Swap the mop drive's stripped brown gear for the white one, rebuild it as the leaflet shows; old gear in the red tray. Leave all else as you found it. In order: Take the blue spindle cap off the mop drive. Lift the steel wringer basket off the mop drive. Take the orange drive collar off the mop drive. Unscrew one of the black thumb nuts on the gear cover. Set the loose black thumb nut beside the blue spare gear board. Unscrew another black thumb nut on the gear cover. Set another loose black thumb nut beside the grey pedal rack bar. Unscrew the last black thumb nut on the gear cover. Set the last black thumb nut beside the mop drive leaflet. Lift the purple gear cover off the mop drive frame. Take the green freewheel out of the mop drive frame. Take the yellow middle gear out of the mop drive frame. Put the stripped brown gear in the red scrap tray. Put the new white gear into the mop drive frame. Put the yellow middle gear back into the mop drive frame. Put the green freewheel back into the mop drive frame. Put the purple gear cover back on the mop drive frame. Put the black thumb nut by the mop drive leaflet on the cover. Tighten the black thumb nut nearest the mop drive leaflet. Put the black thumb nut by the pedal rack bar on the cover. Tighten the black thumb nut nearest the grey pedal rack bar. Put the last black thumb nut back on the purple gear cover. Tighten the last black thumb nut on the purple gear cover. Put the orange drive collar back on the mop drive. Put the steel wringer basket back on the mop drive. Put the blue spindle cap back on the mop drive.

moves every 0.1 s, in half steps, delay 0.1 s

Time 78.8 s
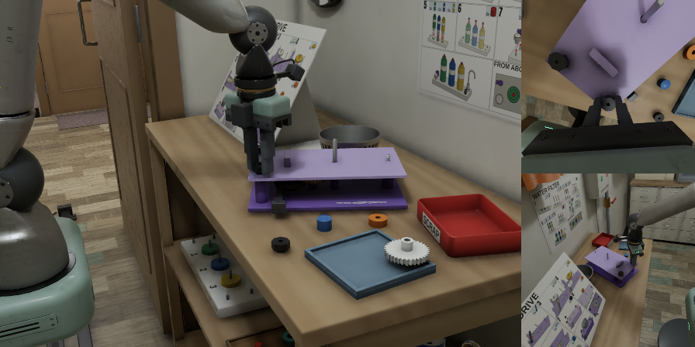C521 R492589481500600500572500430025e415488464

R500500500500408500500
R500500500500392500500
R500500500500384500500e504500489
R500500500500382500500
R502500500500384500500
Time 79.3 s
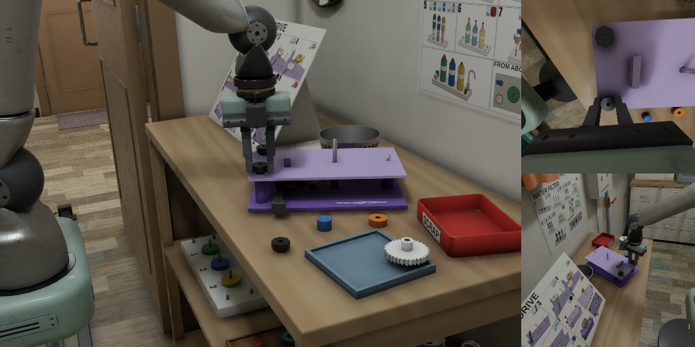C521 R492589481500600500599500510025e415487463

R502500500500384500500
R502500500500382500500
R502500500500382500500
R502500502500384500500
R502500502500384500500
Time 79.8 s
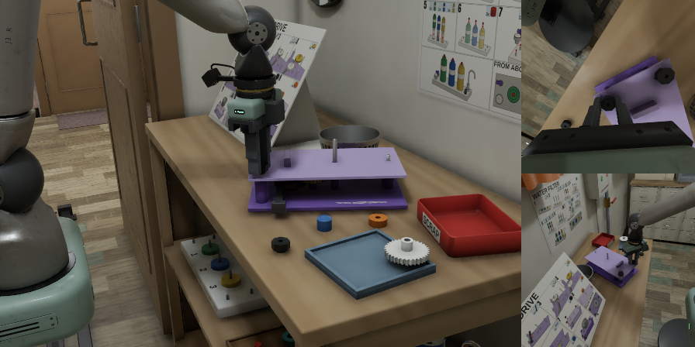C521 R492589481500600500535500594025e415487462

R502500502500382500500
R502500502500382500500
R502500502500384498500
R502500502500384498500
R503500504500382498500
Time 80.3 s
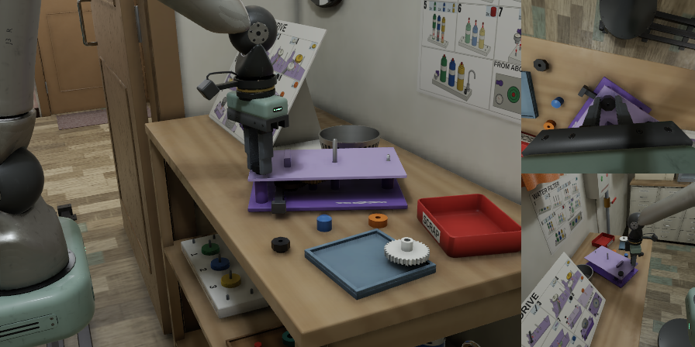C521 R492589481500600500431499573025e415487461

R503500504500382498500
R503500504500382500500
R501500504500382500500
R501500504502382498500
R501500504502382500500e502502487
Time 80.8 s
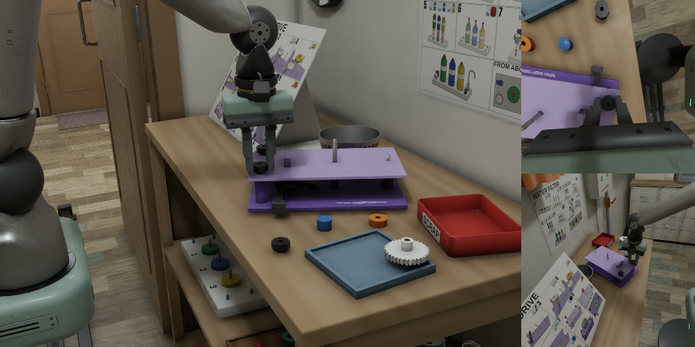C521 R492589481499600500405499470025e416488459

R501500504500384500500
R501500504502386500500
R500500502502400500500
R500500502502422500500
R498500502500456500500
